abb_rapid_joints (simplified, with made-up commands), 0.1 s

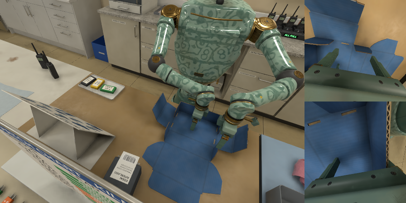R joints 70 4 -91 79 93 -100 26, 435 35 14, 2 -1 -100, -99 14 -2, 100. L joints 78 26 -78 78 102 -104 -15, 562 147 104, 8 -2 -100, 99 -13 8, 97. Torso joints 333. Base. Camera 1026 -59 717, -67 -18 -72, -30 95 4
T_ROB_R: MoveAbsJ [70.0,3.7,-90.7,78.9,93.4,-100.2,26.0], v10, fine, tool0;
T_ROB_R: g_MoveTo 99.8;
T_ROB_L: MoveAbsJ [77.6,26.5,-77.8,78.3,102.3,-103.7,-14.9], v10, fine, tool0;
T_ROB_L: g_MoveTo 96.6;
Set_torso [333.5];
Set_base [0.0,0.0,0.0];

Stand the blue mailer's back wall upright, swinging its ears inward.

T_ROB_R: MoveAbsJ [69.2,3.1,-90.3,76.1,94.4,-99.6,23.2], v150, fine, tool0;
T_ROB_R: g_MoveTo 100.1;
T_ROB_L: MoveAbsJ [75.6,22.4,-75.9,68.9,94.7,-97.1,-23.3], v400, fine, tool0;
